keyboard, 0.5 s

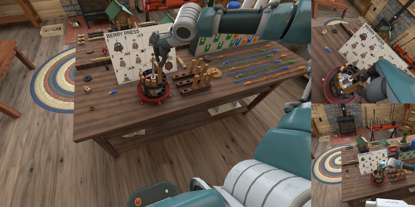R 20 363 478, 0 100 -1, -54 0 84, 1, tips 15 35 124, 16 57 126, 6 45 63, -10 43 55, -22 42 51. Base. Camera 630, 0 82 58, 100 0 0

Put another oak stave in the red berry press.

> f12 s1 x1
